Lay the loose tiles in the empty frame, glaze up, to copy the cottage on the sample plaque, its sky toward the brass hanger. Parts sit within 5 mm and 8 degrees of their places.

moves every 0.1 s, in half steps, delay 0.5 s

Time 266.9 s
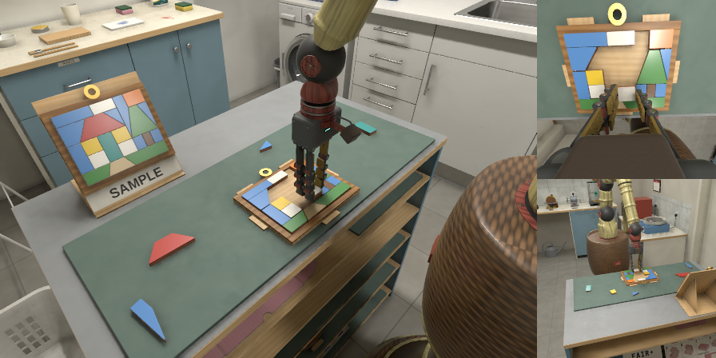C539 R520622392500600500573500569034e565462365

R504508502
R502506500
R502504500
R504502500
R506500500500500500510
R506498500500500500505
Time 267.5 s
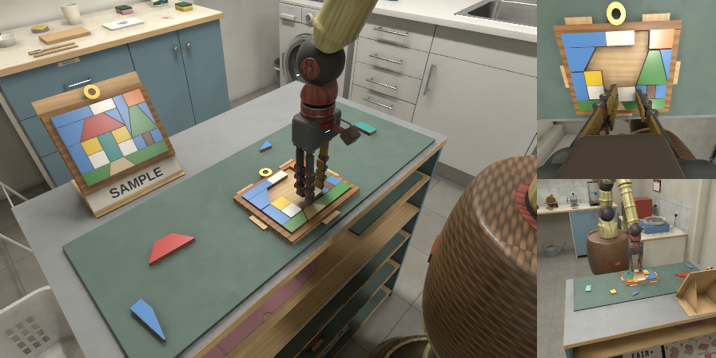C539 R520623393500600500573500569034e564463366

hold
hold
hold
hold
hold
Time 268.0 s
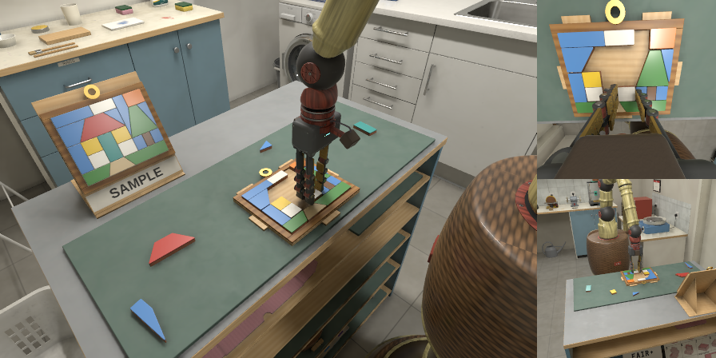C539 R520625393500600500573500569034e563464367

hold
R502488500
R504478502
R506468506
R515464517
R531472548500502500500
R551484579500504500500
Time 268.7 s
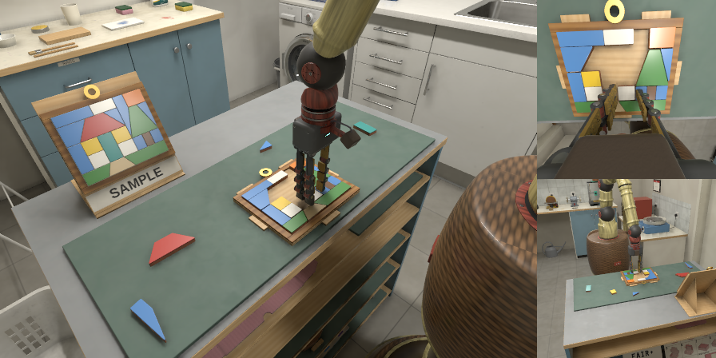C539 R520625393501600500573500569040e563464367

R564494602500506500500
R569498611
R571498613502506498500
R573498611502506498500
R573496611502506498500
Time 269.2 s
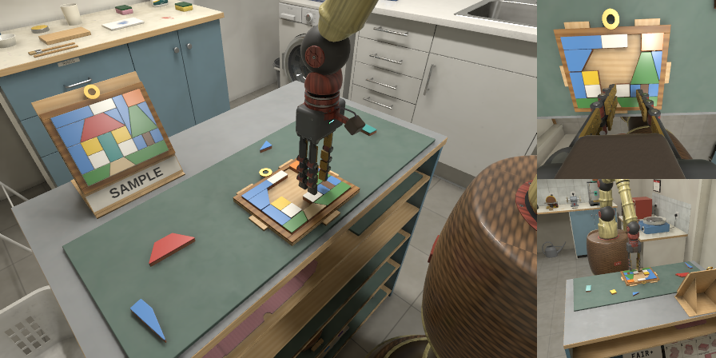C539 R523619397500600500573500568040e568460366

R573498613
R571500613502504498500
R571504611502506498500
R571508611
R570512605502504498500
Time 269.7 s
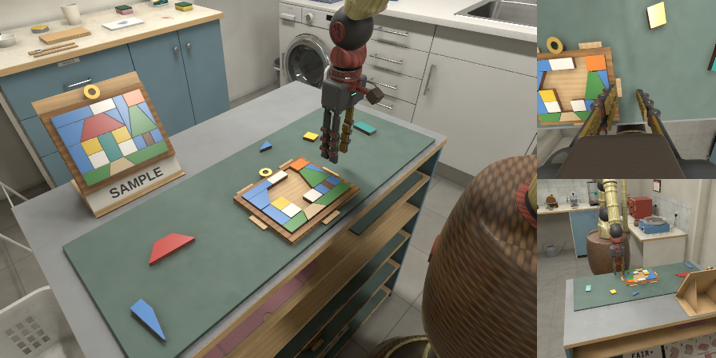C539 R537618421500600499576501565040e576461380

R558512592502504498500
R546510571502504498500
R527506542
R513502519
R504498504
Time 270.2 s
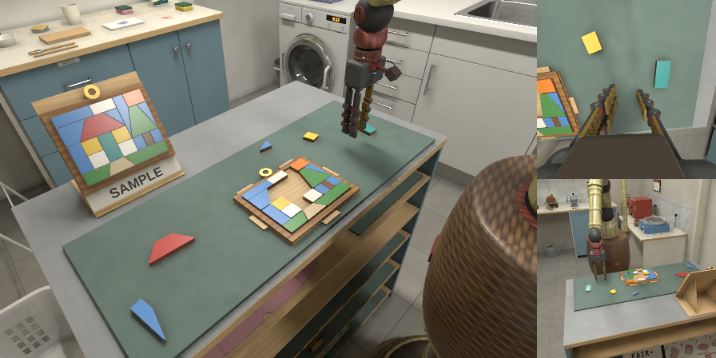C539 R556620452500600498579501562040e584466395

hold
hold
hold
hold
R500496494
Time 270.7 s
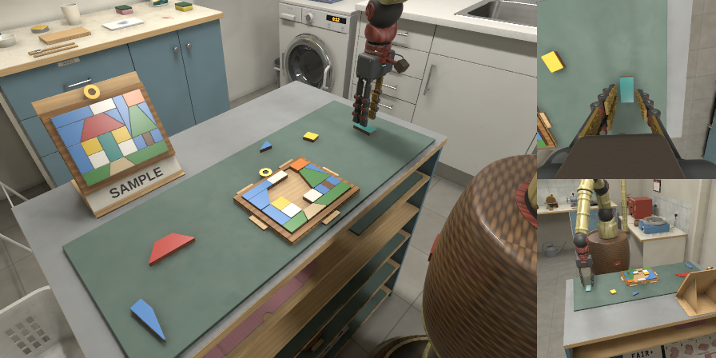C539 R566622468500600498580501560040e588472405

hold
hold
hold
R500506498
R500514498
R500524496
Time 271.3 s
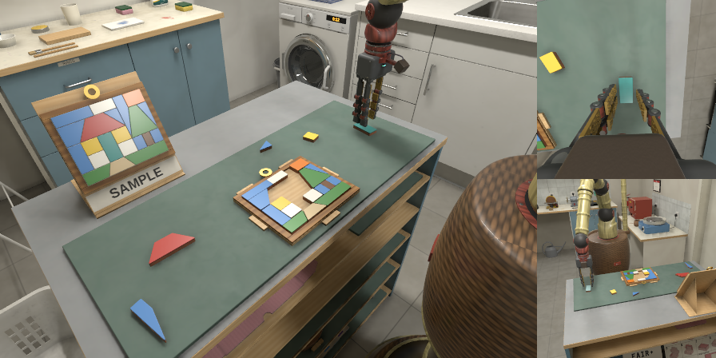C539 R566622468500600499580500560040e588472405

R500526498502500500487
R500520498
R500508498
hold
hold
hold
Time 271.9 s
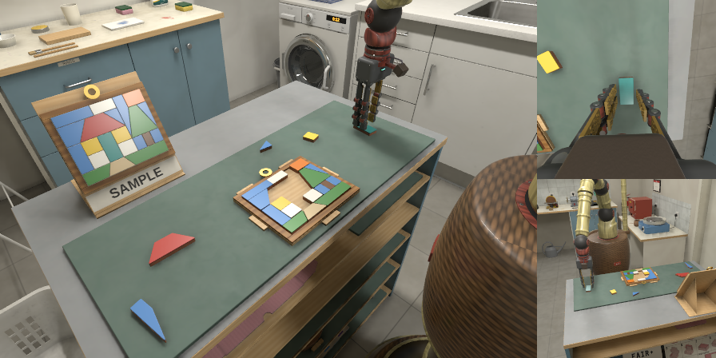C539 R566625467500600499580500560040e588474406

hold
hold
hold
R500488496
R500478496
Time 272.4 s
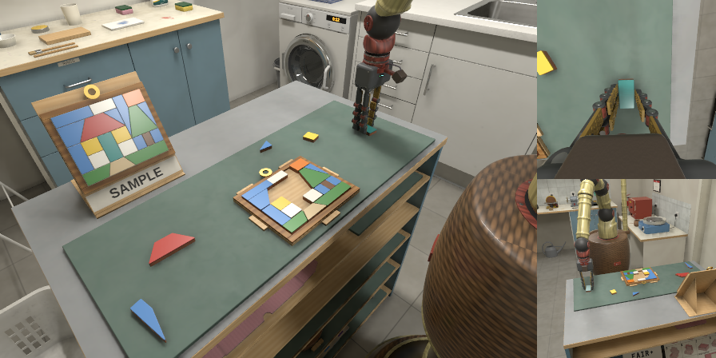C539 R566629467500600500580500560034e587475407

R497466492
R489462481
R471460456
R451464427500498500500
R434472408500496500500
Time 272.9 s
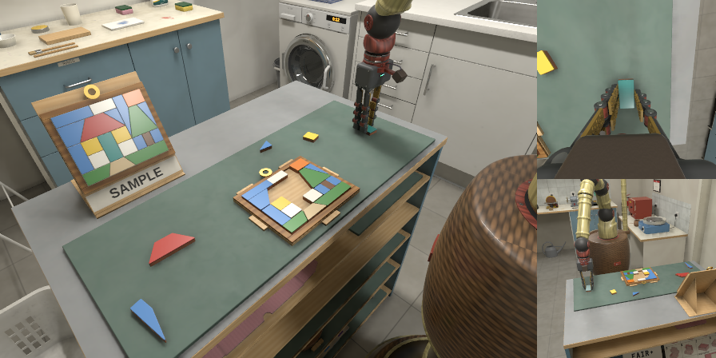C539 R566628467500600500580500560030e587475407

R430482399498496500500
R428492399498496502500
R428496399498496502500
R428498397498496502500
R428498397498496502500
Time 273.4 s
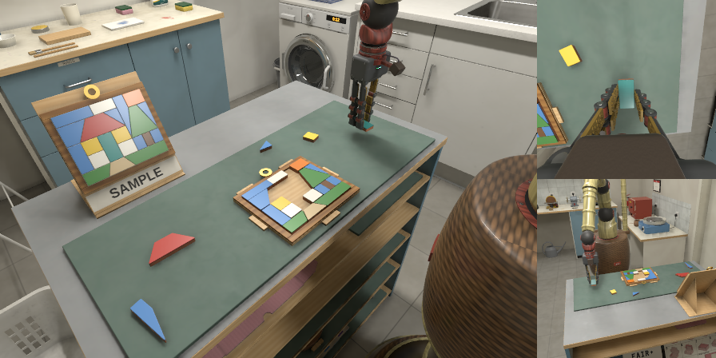C539 R559619457500600501580499561030e586468399

R428496397498496502500
R428496397498496502500
R428498397498496502500
R428502399498496502500
R430508399498496502500
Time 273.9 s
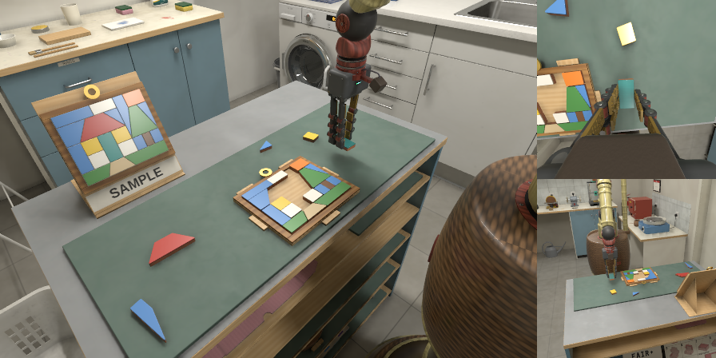C539 R541618432501600501578499563030e578463385

R432512402498496502500
R443514414498496502500
R454510435
R472506460498498502500
R487502481
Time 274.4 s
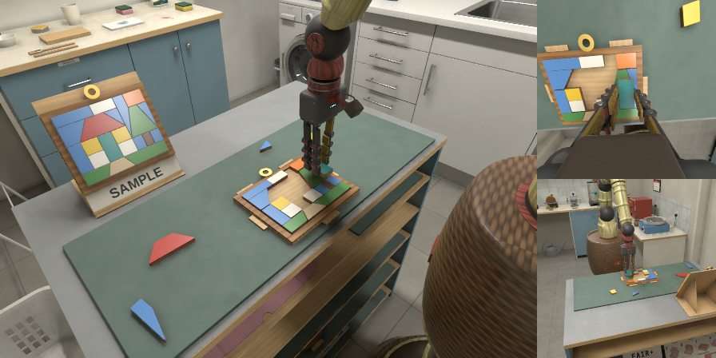C539 R523619407501600501575499566030e569461372

hold
hold
hold
hold
hold
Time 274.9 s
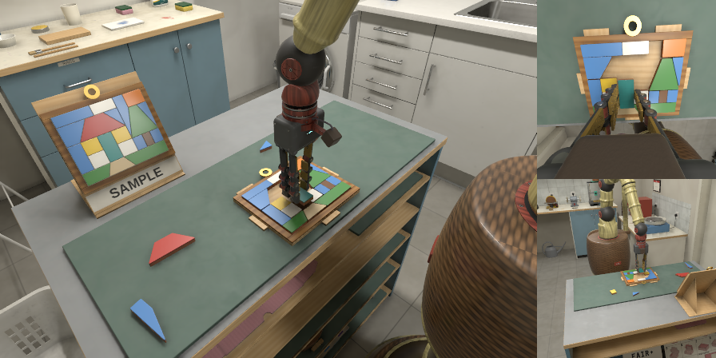C539 R511622390501600501574499568030e561463364

hold
hold
R504496502
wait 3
R502498500
R504502500
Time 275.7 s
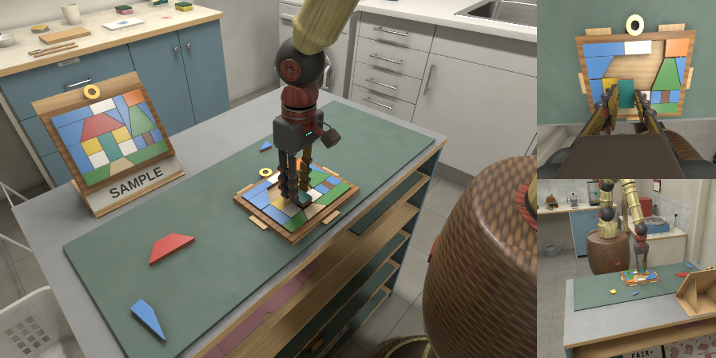C539 R511622390500600500574499568030e560463364

R504506500
R504508500
R502508502
R502506500
R504504500
hold
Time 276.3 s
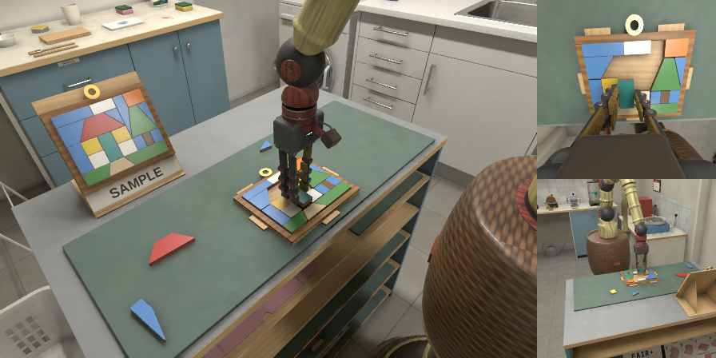C539 R511622390500600500574499568030e560464364

R502498500500500500510
R500496500500500500505
hold
hold
hold
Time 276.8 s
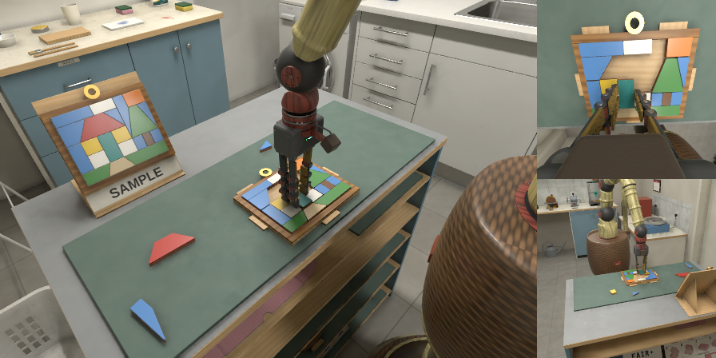C539 R511625390500600500574499568030e559465365

hold
hold
hold
R504490500
R504480500500500500508
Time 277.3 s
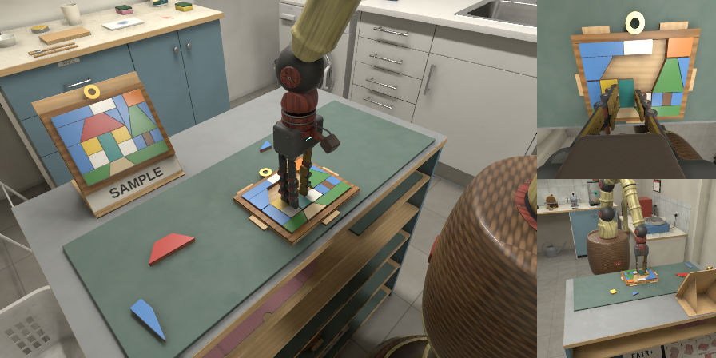C539 R511625390501600500574499568035e558465365

R504468506500504500500
R507464518498510500500
R513472553498528500500
R521486585500546500500
R525496610500560500500
R527496616500566500500
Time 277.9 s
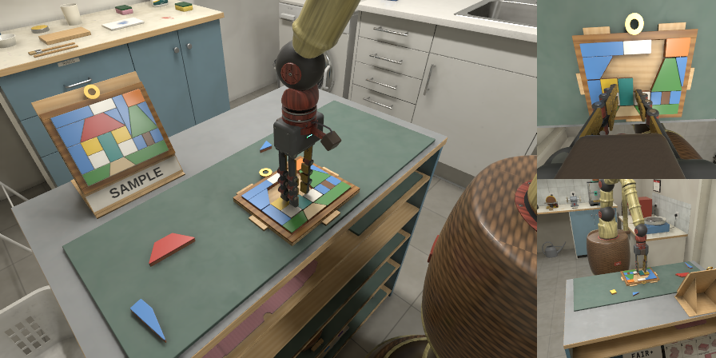C539 R511623390501600500574499568036e559464364

R528496620500570500500
R528498620502570500500
R528500620502568498500
R528504620502568498500
R528508620502568498500
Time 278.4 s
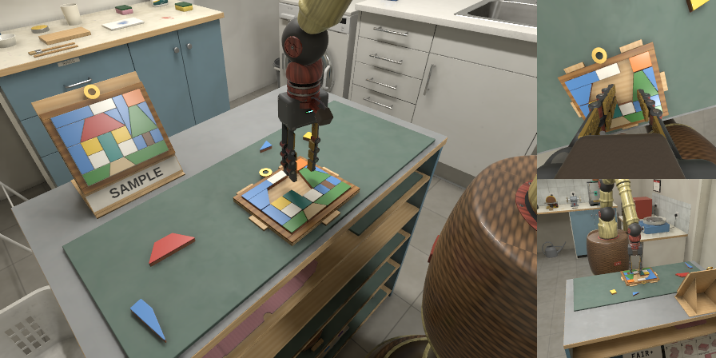C539 R515619408501600499592500539044e563463371

R529512614502566500500
R524512600502556500500
R519510577502544500500
R511506547504528498500
R505502520504514498500
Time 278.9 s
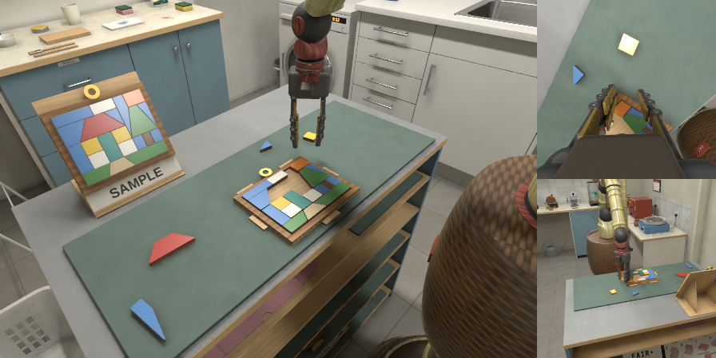C539 R521619438501600498598499480044e566469387

hold
hold
hold
hold
hold
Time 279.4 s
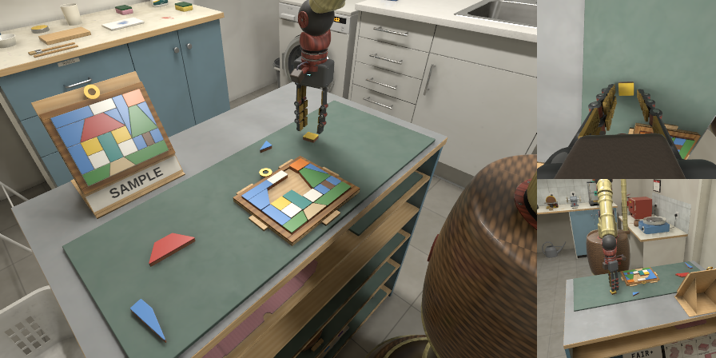C539 R526623458501600499583498444044e567476400

hold
hold
R500496494
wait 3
R502506500
R502514500
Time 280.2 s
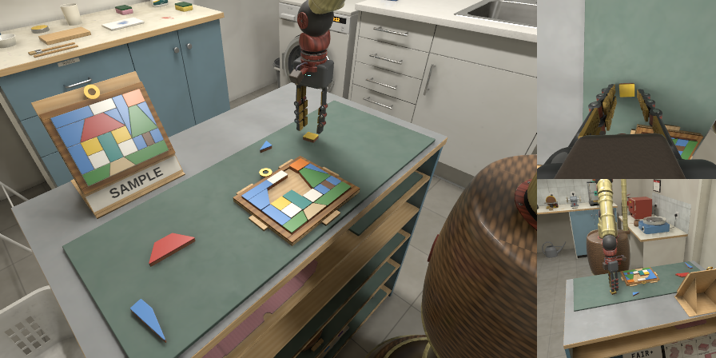C539 R525623459501600500582499443044e567476400

R502524498
R502524498500500502487
R502518498
R502506500
hold
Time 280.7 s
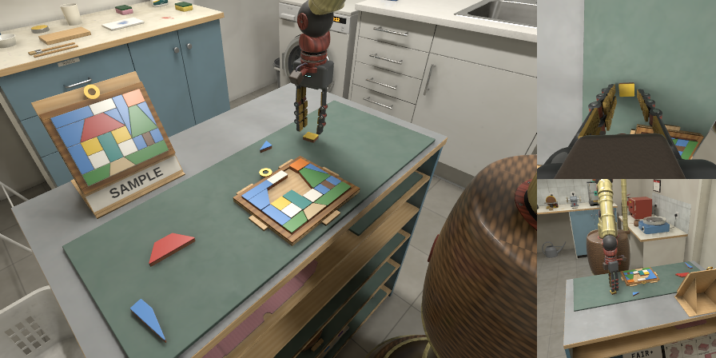C539 R525624458501600500582499443044e567476400

hold
hold
hold
hold
hold
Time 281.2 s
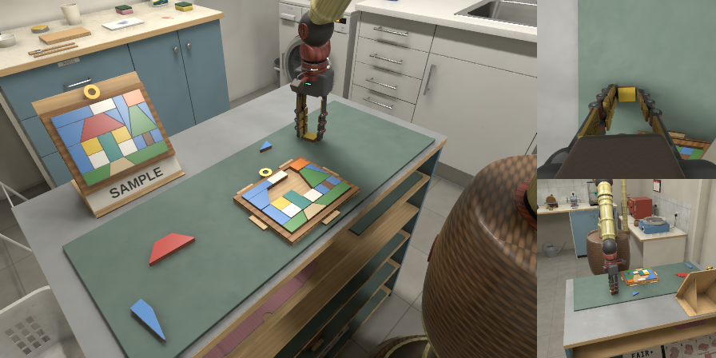C539 R526629459500600499583499444043e566480402

R500488496
R500478496
R499466490500496500500
R497462478500488500500
R489462445500466498500
R484464411500444498500
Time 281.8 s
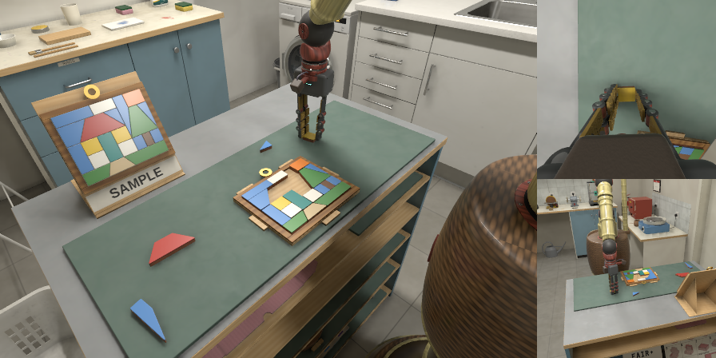C539 R526628458500600499582499443034e566480402

R477472382500426500500
R478482372498420500500
R478494370498416500500
R476502372498416500500
R476508372498416500500
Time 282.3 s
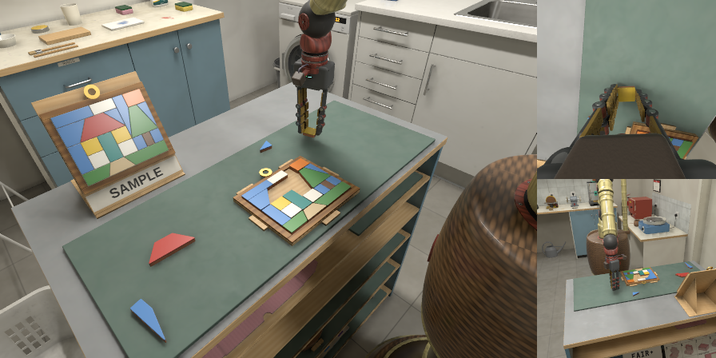C539 R525622454500600500588499452034e567474397

R478512376498420500500
R483512393498432500500
R487512417498446500500
R491506449498466502500
R498504476496482502500
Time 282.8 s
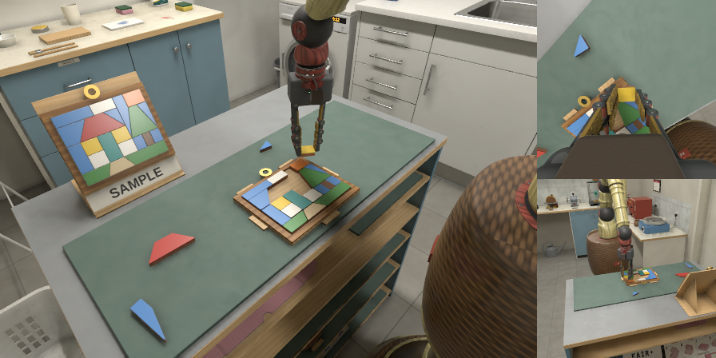C539 R520618427501600501599499512034e566465380

hold
hold
R502496500
hold
hold
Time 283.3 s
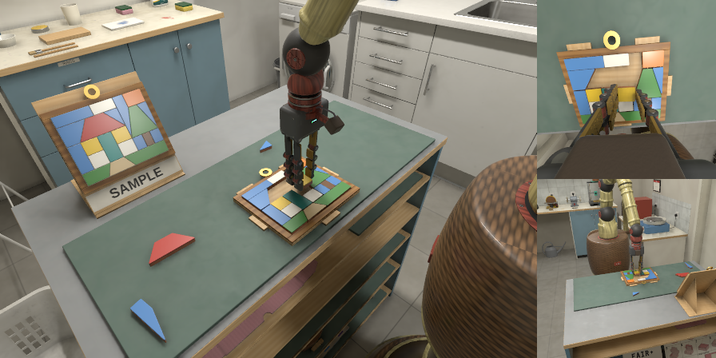C539 R514621400501600501575499566034e562464368

hold
hold
R504498502
hold
R504498502
